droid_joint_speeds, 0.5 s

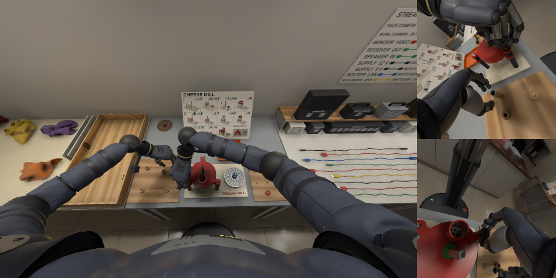R joints 48 1 -75 77 79 -91 -90, 348 96 998, 7 -1 -100, -94 35 -6, 21, tips 15 29 124, 24 65 125, 6 66 125, -10 43 56, -22 41 51. L joints 24 49 -47 95 82 -56 -57, 442 202 963, 0 0 -100, -18 98 0, 29, tips 15 -24 124, 24 -69 125, 7 -69 125, -10 -40 66, -21 -39 60. Torso joints 923. Base. Head 0 54. Camera 123 0 1625, 58 0 -81, 0 -100 0

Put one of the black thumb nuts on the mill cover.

[-0.01, -0.02, 0.03, -0.10, 0.07, -0.02, -0.08, 0.93, -0.001, -0.002, 0.001, 0.000, 0.000, 0.000, 0.000, 0.000, 0.000, 0.000, 0.000, 0.000, 0.000, 0.000, 0.000, 0.00, 0.00, 0.00, 0.00, 0.00, 0.00, 0.00, 0.69, 0.000, 0.000, 0.000, 0.000, 0.000, 0.000, 0.000, 0.000, 0.000, 0.000, 0.000, 0.000, 0.000, 0.000, 0.000, 0.000, 0.000, 0.000, 0.000, 0.00, 0.00]
